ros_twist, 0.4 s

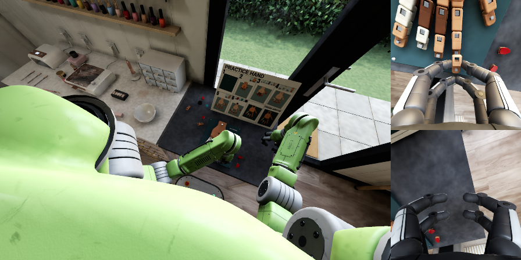R 483 -276 59, 0 0 -100, -29 -96 0, 25, tips 19 -21 130, 18 20 130, -18 20 131, -18 -20 130. L 307 -40 47, 2 -6 -100, 23 -97 6, 12, tips 18 14 146, 18 -13 146, -18 -6 145, -18 4 145. Base. Camera 90 23 762, 41 17 -90, 38 -93 0

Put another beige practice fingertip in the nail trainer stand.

right_twist: {linear: {x: 0.000, y: 0.000, z: 0.000}, angular: {x: 0.00, y: 0.00, z: 0.00}}
right_gripper: {position: 0.024}
right_thumb: {thumb_x: 0.000, thumb_y: 0.000, thumb_z: 0.000}
right_index: {index_x: 0.000, index_y: 0.000, index_z: 0.000}
right_middle: {middle_x: 0.000, middle_y: 0.000, middle_z: 0.000}
right_ring: {ring_x: 0.000, ring_y: 0.000, ring_z: 0.000}
left_twist: {linear: {x: 0.003, y: 0.000, z: -0.028}, angular: {x: 0.02, y: 0.01, z: 0.02}}
left_gripper: {position: 0.000}
left_thumb: {thumb_x: 0.000, thumb_y: 0.000, thumb_z: 0.000}
left_index: {index_x: 0.000, index_y: 0.000, index_z: 0.000}
left_middle: {middle_x: 0.000, middle_y: 0.000, middle_z: 0.000}
left_ring: {ring_x: 0.000, ring_y: 0.000, ring_z: 0.000}
cmd_vel: {linear: {x: 0.000, y: 0.000}, angular: {z: 0.000}}
